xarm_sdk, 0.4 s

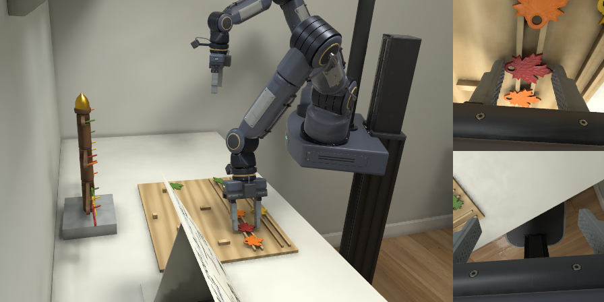R 446 3 286, 0 0 -100, 0 -100 0, 110. L 279 501 29, -15 31 -94, -91 -42 0, 53. Base. Camera 252 1440 591, 9 -93 -36, -99 -12 6
right.set_servo_cartesian([445.8, 3.3, 286.3, 179.9, 0.1, -0.1])
right.set_gripper_position(850)
left.set_servo_cartesian([279.3, 501.4, 29.0, 179.9, 19.8, -65.1])
left.set_gripper_position(407)
base.move(0.0, 0.0, 0.0)

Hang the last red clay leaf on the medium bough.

right.set_servo_cartesian([446.0, 3.4, 286.3, 179.9, 0.0, -0.1])
left.set_servo_cartesian([310.5, 504.3, 64.6, 187.7, 19.9, -62.4])
left.set_gripper_position(362)
